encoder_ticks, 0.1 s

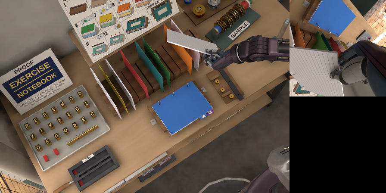R joints 107 74 -104 118 88 -40 -109, 530 -227 295, 95 6 -30, -26 69 -67, 0, tips 13 34 104, 21 44 105, 6 45 105, -9 36 47, -18 35 43. Torso joints 688. Base. Camera 140 264 1413, 34 -18 -92, -64 -76 -9
3260,2891,864,3389,3050,1595,805,0,13,34,104,21,44,105,6,45,105,-9,36,47,-18,35,43,688,0,0,2048

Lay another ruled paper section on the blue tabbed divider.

3236,2905,847,3468,2918,1615,813,0,18,71,81,14,24,94,3,27,94,-9,35,47,-18,35,43,688,0,0,2048
